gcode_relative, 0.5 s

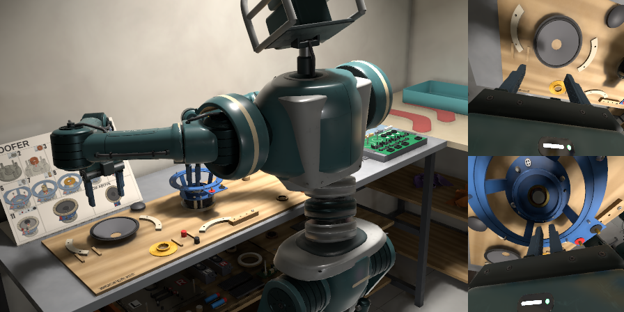R 480 28 96, -14 15 -98, -71 -70 -1, 13. L 482 315 156, 1 -1 -100, -1 -100 1, 77. Base. Camera -816 885 776, 73 -58 -36, -63 -77 -6

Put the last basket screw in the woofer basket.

T1 G91 G1 X-24.6 Y-35.2 Z54.2 A-0.5 B0.0 C7.2 S12.7
